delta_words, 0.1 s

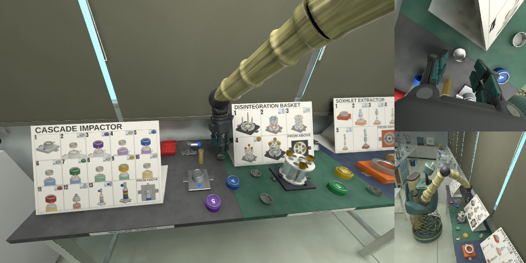R 112 380 518, 10 99 3, 36 -1 -93, 58. Base. Camera 472, 0 51 86, 100 0 0

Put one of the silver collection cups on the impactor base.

R right 2 down 20 away 2 tipaway 1 cw 6
